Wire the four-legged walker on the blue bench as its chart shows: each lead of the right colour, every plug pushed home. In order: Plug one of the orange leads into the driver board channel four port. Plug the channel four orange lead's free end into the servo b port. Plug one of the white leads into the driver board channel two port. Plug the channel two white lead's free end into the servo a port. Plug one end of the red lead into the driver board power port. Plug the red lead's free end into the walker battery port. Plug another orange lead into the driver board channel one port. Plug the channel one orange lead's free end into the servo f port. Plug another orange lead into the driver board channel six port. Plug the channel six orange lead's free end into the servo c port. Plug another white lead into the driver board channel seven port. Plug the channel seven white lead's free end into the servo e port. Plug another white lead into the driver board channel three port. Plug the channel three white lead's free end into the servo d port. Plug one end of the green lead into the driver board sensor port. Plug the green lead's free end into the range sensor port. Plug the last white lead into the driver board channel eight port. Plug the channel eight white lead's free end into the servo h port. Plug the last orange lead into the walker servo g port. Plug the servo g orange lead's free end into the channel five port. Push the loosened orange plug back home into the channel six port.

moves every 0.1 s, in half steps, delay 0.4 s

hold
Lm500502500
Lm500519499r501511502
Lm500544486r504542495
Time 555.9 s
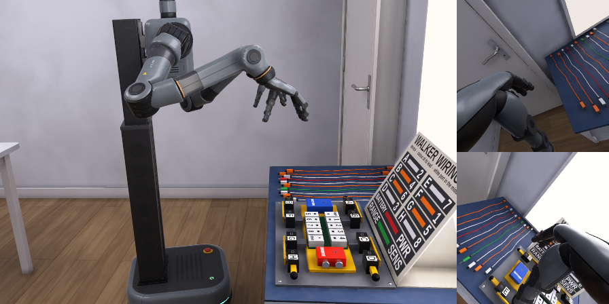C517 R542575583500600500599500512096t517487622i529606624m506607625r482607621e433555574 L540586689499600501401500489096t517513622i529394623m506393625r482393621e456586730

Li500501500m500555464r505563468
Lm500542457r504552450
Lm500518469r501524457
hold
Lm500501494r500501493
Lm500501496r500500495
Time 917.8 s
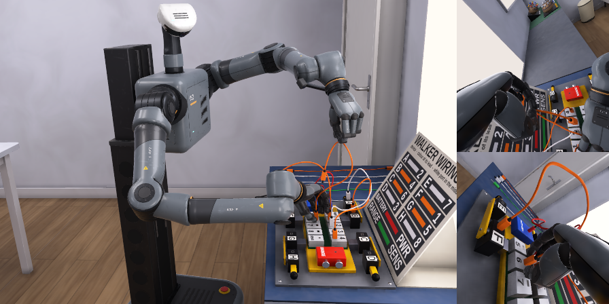C517 R558638536541590512544468584023t518531622i526571624m506571624r486566621e445609505 L575581526500600500471500596000t517461608i524450609m506455563r486458556e541534634

R459432466478492497500
R463426463472490497500t500504500
R471420471470490497500e489444470
R485414485470490497500
R502412498470490497500
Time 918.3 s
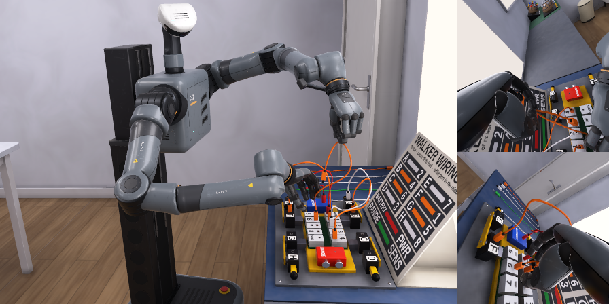C517 R550624532542590506541475587033t517521623i526570624m506570625r485571621e438602500 L575581525500600500471500596000t517461608i524450609m506455563r486458556e541534634

R514422509470490497500
R523436515472490497500
R529452517476490497500
R529466519480492497500
R525478517484494497500
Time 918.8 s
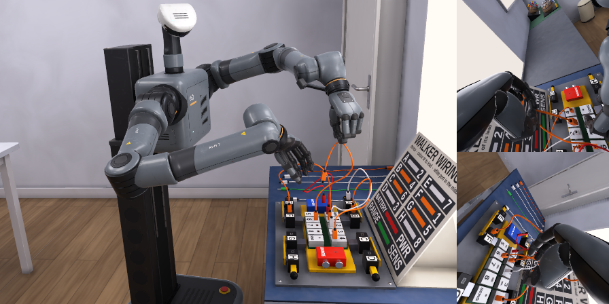C517 R546601526546588484533500595030t517523623i526570624m506570625r485570621e438585491 L575581525500600500471500596000t517461608i524450609m506455563r486458556e541534634

R516484511488496498500
R508490506
hold
hold
R514520499502494502500r500501500
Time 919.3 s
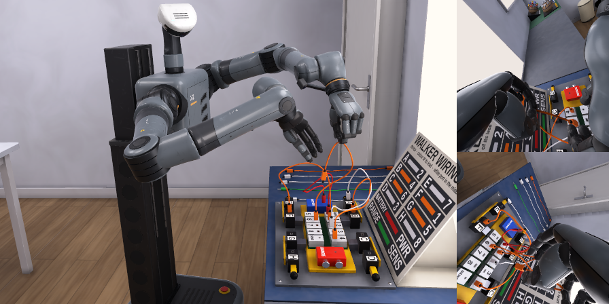C517 R553591530550582470526519595030t517523623i526570624m506570625r485570621e451575488 L575581525500600500471500596000t517461608i524450609m506455563r486458556e541534634

R530540499502490506500
R536550493502492506500
R532550489
R524542489500498500500
R518532491
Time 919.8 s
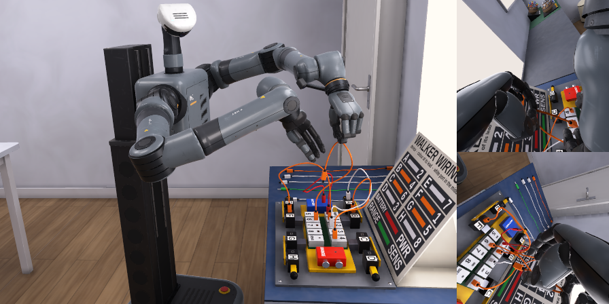C517 R556593531549582472522520595030t517523623i526570624m506570625r485571621e454575488 L574581525501600500471500596000t517461608i524450609m506455563r486458556e541534634

R510518496
hold
hold
hold
R498496500502496502500t500502500i500499500m500497500r500497500
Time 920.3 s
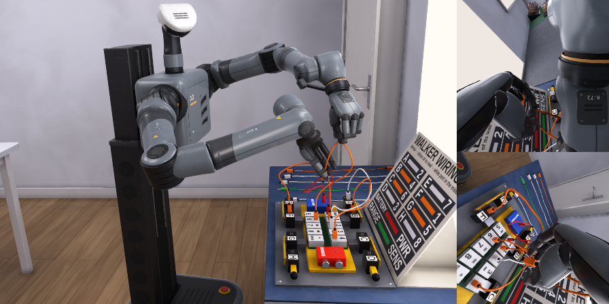C517 R563604528548583474519520596030t517523623i526570624m506570625r485571621e459581490 L575581525500600500471500596000t517461608i524450609m506455563r486458556e541534634

R496494500504494504500t500505500i500497500m500495500r500495500
R498496500504496504500m500495500
Rt500504500i500497500m500495500r500495500
Rt500504500i500497500m500495500r500495500
Ri500497500m500495500r500495500
Rt500504500i500497500m500495500r500495500
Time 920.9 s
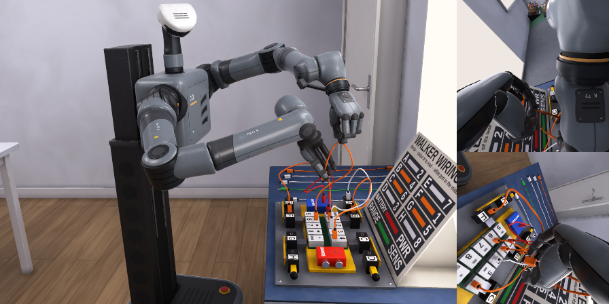C517 R563604528548584475517519597028t517524623i526570624m506569625r485570621e460581491 L575581525500600500471500596000t517461608i524450609m506455563r486458556e541534634

Rt500504500i500497500m500495500r500495500
Rt500504500i500497500m500495500r500495500
Rt500504500i500497500m500495500r500495500
Rt500504500i500496500m500495500r500495500
Rt500499500m500496500r500495500
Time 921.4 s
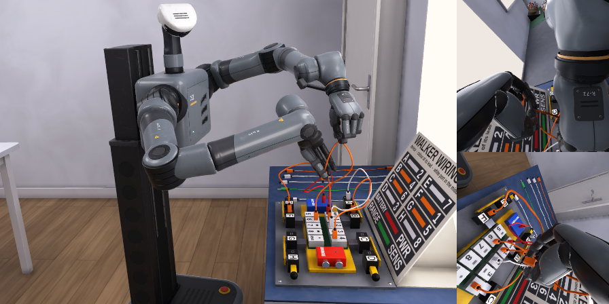C517 R563604528547585477516518597014t517531623i525564624m506560625r486561621e460581491 L575581525500600500471500596000t517461608i524450609m506455563r486458556e541534634

Rt501510496i500495498m500497498r500498500
Rt503523491i499490496m500496497
Rt504532485i499485493m500494495
Rt505527487i499483493
Rt506524489i498481493m500494497r500499500
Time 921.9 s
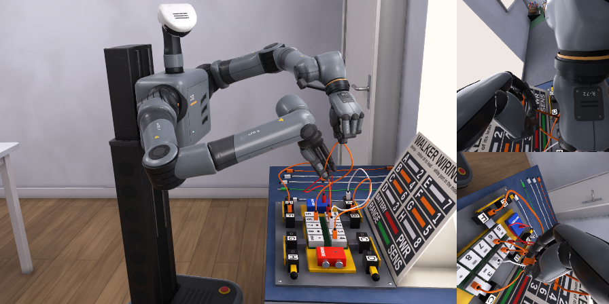C517 R563604528547585477516518597006t517534624i525561625m506553625r487553621e460581491 L575581525500600500471500596000t517461608i524450609m506455563r486458556e541534634

Ri498480492m500493497
hold
Rt506524489m500493497 Li499511492
Rt504515494i499487496m500496498
Rt501503499i500498499m500499499
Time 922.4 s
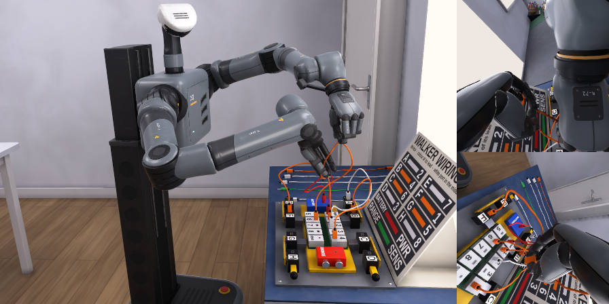C517 R563604528547585477516518597000t515542621i525562624m506552623r487553621e460581491 L575582525500600500471500596000t517461608i524450609m506455563r486458556e541534634

Rt500499500i500501500m500501500r500501500
Rt500499500i500501500m500502500r500502500
Rt500499500i500502500m500503500r500503500
Rt500498500i500502500m500503500r500504500
Rt501491500i501507500m500511500r499509500
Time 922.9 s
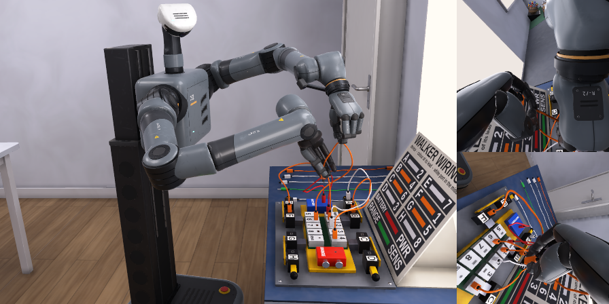C517 R563604528547585477516518597000t515540622i525562625m506551623r487552621e460581491 L575582525500600500471500596000t517461608i524450609m506455563r486458556e541534634

Rt501484501i501511500m500516501r499513500
Rt501487501i501508500r499510500
Ri500502500r499509500
Ri500498500
Ri500496500
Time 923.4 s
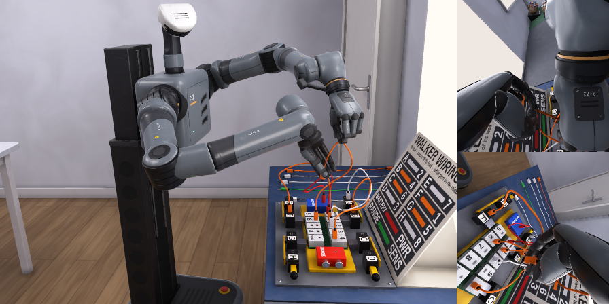C517 R563604528547585477516518597009t515536622i525567625m506557623r487557621e460581491 L575581525500600500471500596000t517461608i524450609m506455563r486458556e541534634

hold
hold
hold
hold
R502498502498498496500t501503501i500495500m500496500r500495500
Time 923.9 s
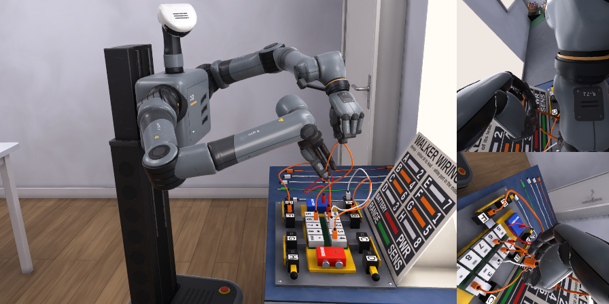C517 R563604528547585477516518597031t516523623i526572625m506570624r485570621e460581491 L575581525500600500471500596000t517461608i524450609m506455563r486458556e541534634

R502498502496498492500t501504501m500495500
R502500502494500490500t501504500i499494500m500495500r500495500
R502500502496500492500t500505500i499494500m500495500r500495500
R502498500498500496500t500505500i499494500m500495500r500495500
Ri499494500m500495500r500495500
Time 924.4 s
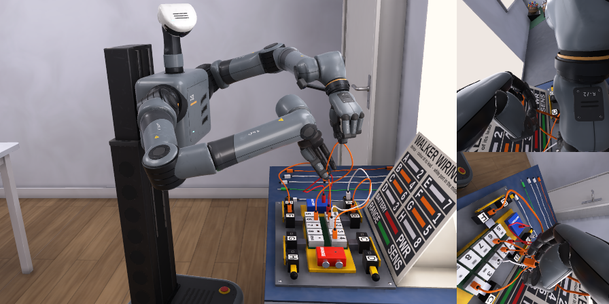C517 R563604528549584477515518597029t516523623i526569625m506569624r485570621e460581491 L575581525500600500471500596000t517461608i524450609m506455563r486458556e541534634

R500500500t500505500i499494500m500495500r500495500
Rt500505500i499494500m500495500r500495500
Rt500501500m500495500r500495500
Ri500499499m500497500r500495500
Rt501514496i499491497m500498499r501494500
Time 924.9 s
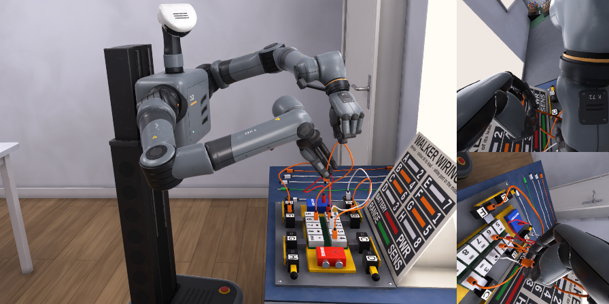C517 R564604528553581474516520597013t517530624i525560625m506561625r486561621e459581490 L575581525500600500471500596000t517461608i524450609m506455563r486458556e541534634

Rt503527490i499486494m500496497 L500500500
Rt505535484i498481491m500492495
Rt506531486i498480491m500491495
Ri498477490r500499500
Rt508527488
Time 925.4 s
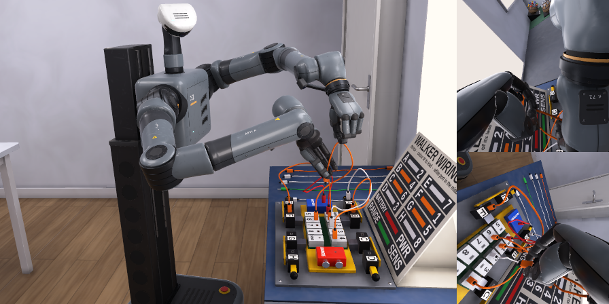C517 R563604528553581474516520597008t516532624i524556625m506557625r487554621e459581490 L575581525500600500471500596000t517461608i524450609m506455563r486458556e541534634

Ri498476489
hold
Rt507521492i499482493m500494498
Rt502507498i499494498m500498499
Rt500499500i500501500m500501500r500501500
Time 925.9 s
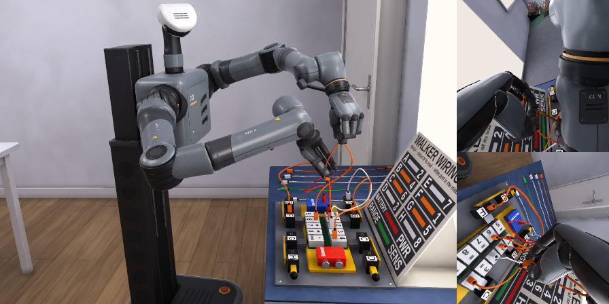C517 R563604528553581474516520597002t514538622i524557626m506555624r487550621e459581490 L575582525500600500471500596000t517461608i524450609m506455563r486458556e541534634

Rt500499500i500501500m500502500r500502500
Rt500499500i500502500m500502500r500503500
Rt500499500i500502500m500503500r500503500
Rt501495500i501506499m500506500r499507500
Rt502488500i501513498m500513500r498517500
